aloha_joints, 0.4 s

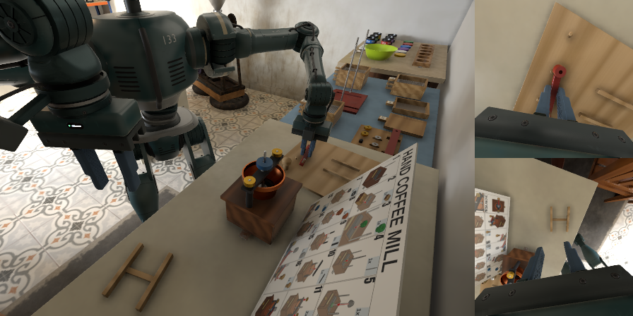R joints 108 27 -89 83 -75 102 87, 496 -118 273, 0 -1 -100, -50 -86 1, 40. L joints 84 91 -103 120 80 -76 -22, 314 416 28, -3 3 -100, 80 60 -1, 14. Torso joints 354. Base. Camera 804 -62 512, -72 32 -62, 42 91 -2
[1.463, 1.590, -1.794, 2.099, 1.392, -1.325, -0.387, 0.12, 1.883, 0.473, -1.547, 1.440, -1.315, 1.775, 1.523, 0.36, 0.354, 0.000, 0.000, 0.000]

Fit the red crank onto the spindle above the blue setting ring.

[1.494, 1.605, -1.747, 2.121, 1.430, -1.394, -0.390, 0.00, 1.883, 0.474, -1.547, 1.441, -1.314, 1.775, 1.523, 0.36, 0.354, 0.000, 0.000, 0.000]
